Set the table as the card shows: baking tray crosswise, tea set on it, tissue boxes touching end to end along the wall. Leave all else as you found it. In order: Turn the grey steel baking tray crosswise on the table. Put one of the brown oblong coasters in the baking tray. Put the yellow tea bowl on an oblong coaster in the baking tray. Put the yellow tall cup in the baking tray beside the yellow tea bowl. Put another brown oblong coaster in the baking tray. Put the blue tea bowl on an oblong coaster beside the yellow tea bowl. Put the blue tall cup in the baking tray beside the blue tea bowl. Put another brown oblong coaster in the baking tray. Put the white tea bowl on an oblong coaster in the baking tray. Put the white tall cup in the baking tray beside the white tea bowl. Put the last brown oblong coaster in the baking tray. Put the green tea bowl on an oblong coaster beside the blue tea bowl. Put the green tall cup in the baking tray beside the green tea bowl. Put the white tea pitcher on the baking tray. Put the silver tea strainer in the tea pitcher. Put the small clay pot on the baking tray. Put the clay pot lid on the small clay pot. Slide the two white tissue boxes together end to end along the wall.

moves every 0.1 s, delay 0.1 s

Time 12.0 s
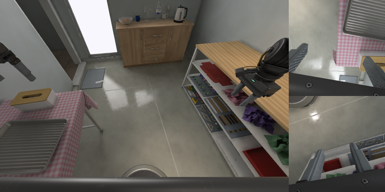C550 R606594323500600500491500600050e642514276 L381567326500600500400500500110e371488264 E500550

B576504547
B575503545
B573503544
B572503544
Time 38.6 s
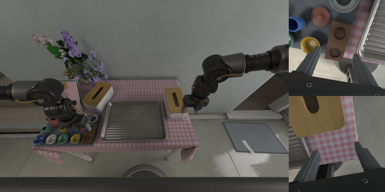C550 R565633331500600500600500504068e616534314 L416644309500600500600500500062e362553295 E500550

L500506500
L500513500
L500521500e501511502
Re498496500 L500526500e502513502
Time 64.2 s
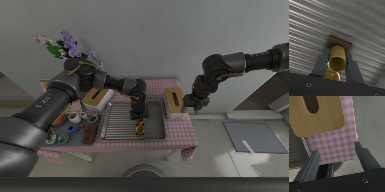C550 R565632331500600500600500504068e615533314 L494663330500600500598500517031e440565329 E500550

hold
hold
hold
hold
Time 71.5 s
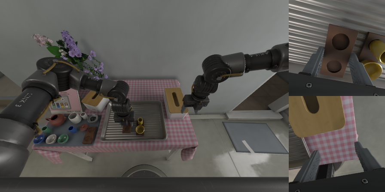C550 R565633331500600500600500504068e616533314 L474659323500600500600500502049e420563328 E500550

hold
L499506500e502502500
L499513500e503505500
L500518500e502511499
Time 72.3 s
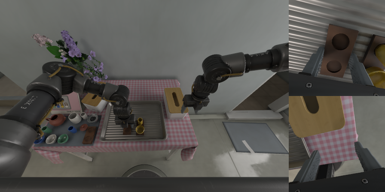C550 R565633331500600500600500504068e615533314 L473667323500600500600500501049e421568328 E500550

hold
hold
L500500500500500500525
hold
hold
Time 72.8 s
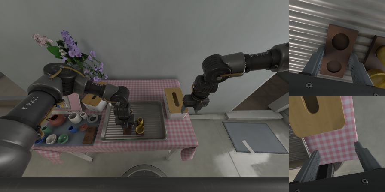C550 R565633331500600500600500504068e615533314 L473668323500600500600500501050e421568328 E500550

hold
hold
hold
L500491500
L499481500
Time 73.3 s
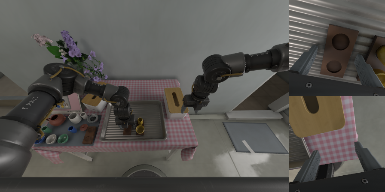C550 R565633331500600500600500504068e615533314 L473668323500600500600500501074e421568328 E500550

L495470499
L489466497
L480469497500503500500
L470477495500506500500
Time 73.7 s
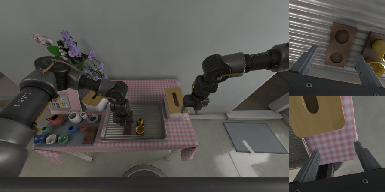C550 R565633331500600500600500504068e615533314 L471657322500600500600500501074e418561328 E500550

L459487493499507500500
L451494492499508500500
L446498491500509500500e449493479
L444499490500509501500e447493476
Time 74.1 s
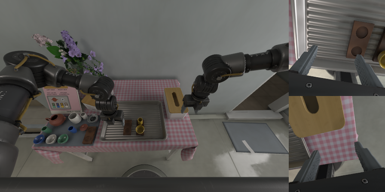C550 R565633331500600500600500504068e615533314 L456651320500600500600500492074e402555324 E500550

L445499490500509500500e447494471
L445500491500509500500
L445499491500508500500
L444500490500508501500
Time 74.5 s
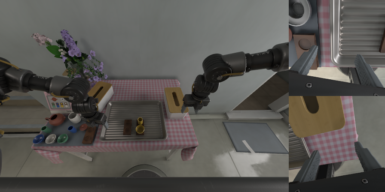C550 R565632331500600500600500504068e616532314 L433650316500600500598500479074e380552312 E500550

L445500490500509501500
L445500491500509500500
L445499491500509500500e463496451
L445499491500509500500
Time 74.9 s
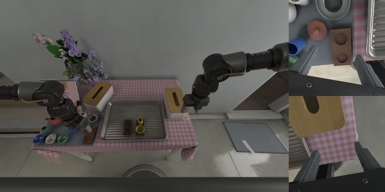C550 R565632331500600500600500504068e616532314 L411649312500600500594500467074e360552293 E500550

L446499491500509500500
L445500490499509501500
L444500491500509501500
L444500491500509500500
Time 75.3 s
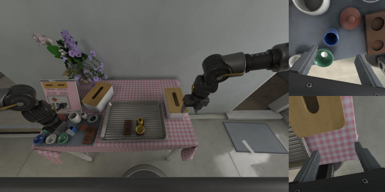C550 R565632331500600500600500504068e616533314 L388650308500600500589500455074e349552273 E500550

L444500490500509500500
L445499490500509501500
L445499491500509501500
L447500492500508501500
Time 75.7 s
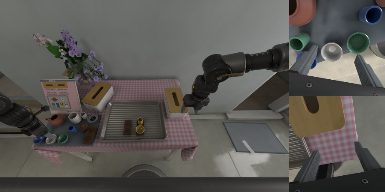C550 R565632331500600500600500504068e616533314 L365650305500600500583499444074e343553255 E500550

L456500493500507500500
L469500495500505500500
L484499497500503501500
hold
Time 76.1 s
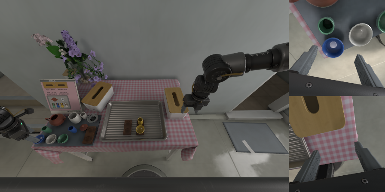C550 R565632331500600500600500504068e616533314 L347650302501600500577499436074e342554248 E500550

hold
L500500500
hold
L499504500
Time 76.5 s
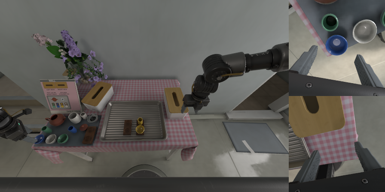C550 R565632331500600500600500504068e615533314 L346649301500600500576500436074e342554247 E500550

L500509500
L500516500
L500523500
L500526500
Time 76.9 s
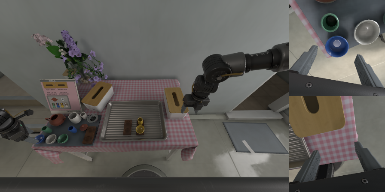C550 R565632331500600500600500504068e615533314 L346653301500600500577500436074e342555249 E500550

L500524500
L500518500
L500512500
L500507500
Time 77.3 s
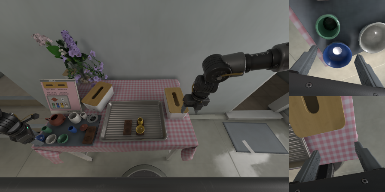C550 R565632331500600500600500504068e616533314 L346663301500600499577500436074e343556253 E500550

hold
hold
hold
L501500500500500500460
L501500500500500500460
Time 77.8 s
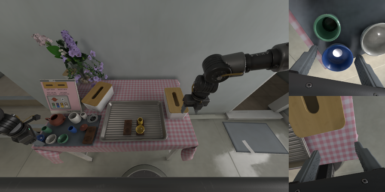C550 R565632331500600500600500504068e616533314 L345665301500600500577500436074e343557254 E500550

L500500500500500500460
L500500500500500500460
L500500500500500500460
L500500500500500500490
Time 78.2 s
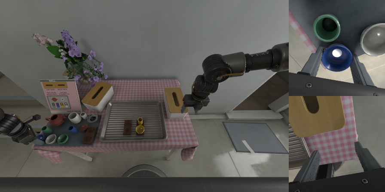C550 R565632331500600500600500504068e616533314 L346665301500600500577500436052e343557254 E500550

L500499500500500500490
L500499500500500500490
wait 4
L500490499
L501479500
L503467500
L506462500
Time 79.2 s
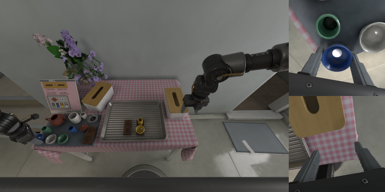C550 R565632331500600500600500504068e616533314 L346661301500600500577500436052e343556251 E500550

L515465501500498500500
L525473503500496500500
L537485505500494500500
L546495506499492499500
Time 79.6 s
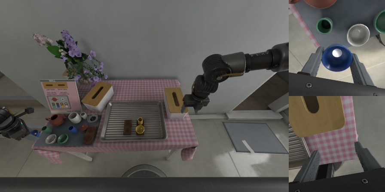C550 R565632331500600500600500504068e616533314 L351647302500600501578501438052e342554247 E500550

L553501506499491499500
L556504506500491499500
L558505506500491500500
L557505506500491500500e513499545
